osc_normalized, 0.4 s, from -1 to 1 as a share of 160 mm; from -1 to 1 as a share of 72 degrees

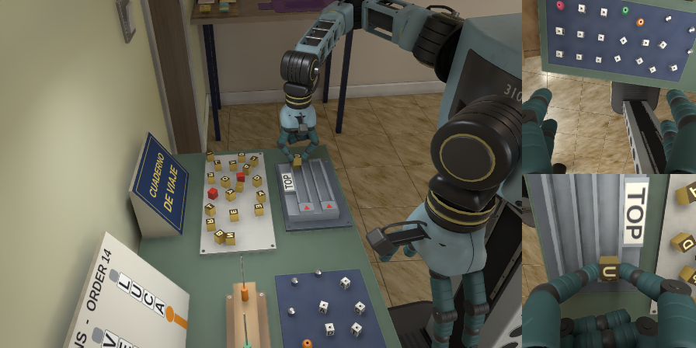R 365 -287 947, 0 0 -100, 99 -14 0, 15, tips 19 -15 131, 19 16 131, -19 -19 81, -19 12 105. L 360 241 1091, 0 0 -100, 0 -100 0, 112, tips 19 66 131, 19 -66 131, -19 -66 131, -19 66 131. Base. Camera 607 480 1504, -15 -77 -62, -98 21 -3

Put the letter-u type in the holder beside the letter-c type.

[-0.001, -0.005, -0.063, 0.000, 0.000, 0.000, 1.00, 0.000, 0.000, 0.000, 0.000, 0.000, 0.000, 0.000, 0.000, 0.000, 0.000, 0.000, 0.000, 0.000, 0.000, 0.000, 0.000, 0.000, 0.000, -1.00, 0.000, 0.000, 0.000, 0.000, 0.000, 0.000, 0.000, 0.000, 0.000, 0.000, 0.000, 0.000, 0.000, 0.000, 0.000]
